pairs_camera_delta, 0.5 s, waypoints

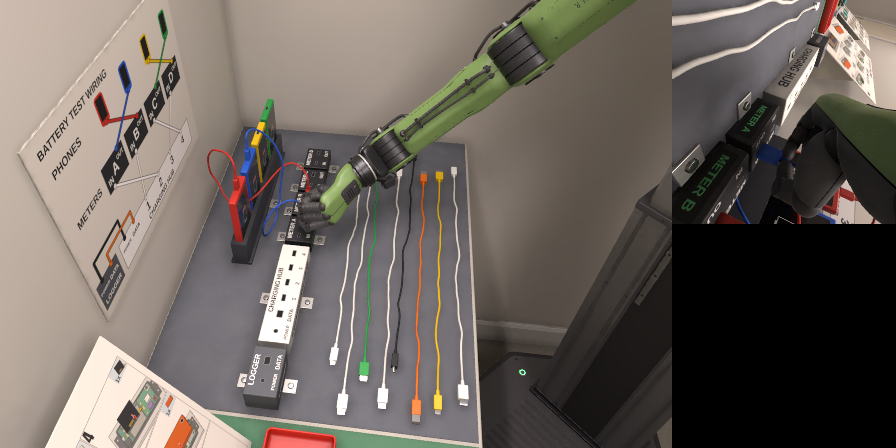R -79 -23 1075, -91 14 39, -15 77 -62, 0, tips 17 37 105, 19 54 107, 6 44 67, -10 42 59. Base. Camera 824, 0 -69 -73

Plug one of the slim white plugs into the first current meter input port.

position x=+23 y=-3 z=-9 rotation rx=+0.0 ry=-1.2 rz=-3.5 grip=+13 thumb thumb_x=+0 thumb_y=-9 thumb_z=+1 index index_x=-2 index_y=+12 index_z=+1 middle middle_x=+0 middle_y=+0 middle_z=+8 ring ring_x=+0 ring_y=-2 ring_z=+7 | base forward=+0 left=+0 turn_left=+0.0
